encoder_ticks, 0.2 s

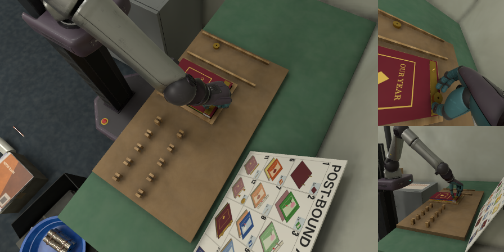R joints 29 49 24 90 31 36 -100, 587 3 69, 1 0 -100, 48 88 0, 29, tips 15 24 125, 24 68 125, 6 69 125, -10 40 66, -22 39 59. Torso joints 717. Base. Camera 707 -290 702, -21 27 -94, 84 53 -4
2374,2607,2318,3076,2402,2462,912,29,15,24,125,24,68,125,6,69,125,-10,40,66,-22,39,59,717,0,0,2048

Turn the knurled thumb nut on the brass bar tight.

2344,2711,2338,2869,2220,2789,724,28,15,25,124,24,68,125,6,69,125,-10,40,66,-22,39,59,717,0,0,2048
